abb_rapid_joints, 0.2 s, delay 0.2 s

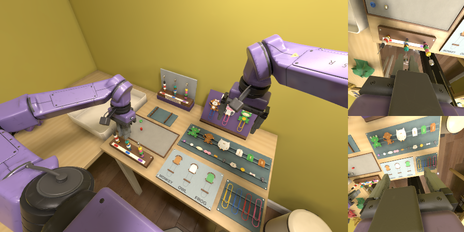R joints 134 1 57 77 114 93 -151, 488 39 287, 0 0 -100, 0 -100 0, 94. L joints 59 100 116 125 59 116 169, 325 414 137, -21 0 -98, 2 -100 0, 18. Torso joints 770. Base. Camera 118 42 653, 57 36 -74, 53 -85 0
T_ROB_R: MoveAbsJ [134.4,1.3,57.0,77.4,113.8,92.7,-151.1], vmax, fine, tool0;
T_ROB_R: g_MoveTo 94.0;
T_ROB_L: MoveAbsJ [59.4,99.9,116.3,125.2,58.7,115.9,168.9], vmax, fine, tool0;
T_ROB_L: g_MoveTo 17.6;
Set_torso [769.5];
Set_base [0.0,0.0,0.0];

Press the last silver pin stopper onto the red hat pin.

T_ROB_R: MoveAbsJ [134.3,1.2,57.0,77.3,113.8,92.7,-151.2], vmax, fine, tool0;
T_ROB_L: MoveAbsJ [59.4,97.2,117.5,122.8,57.0,118.5,167.5], vmax, fine, tool0;
Set_base [-0.1,0.0,0.0];
